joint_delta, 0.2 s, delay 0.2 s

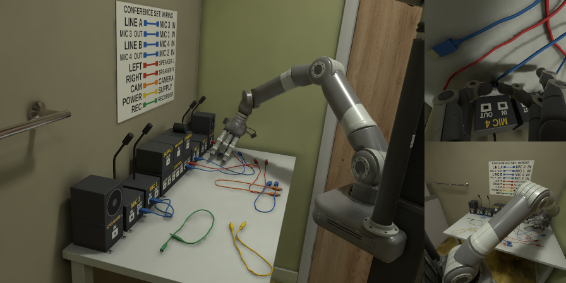R joints 17 44 19 79 -5 58 -154, 756 39 28, 18 35 -92, -63 76 16, 8, tips 0 -17 158, 30 94 177, 0 14 160, -30 94 177. Torso joints 562. Camera -430 1059 574, 74 -60 -30, -61 -79 7

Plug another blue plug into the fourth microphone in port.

R500504497510498489503492t500506497i500500500m500490494r500499500
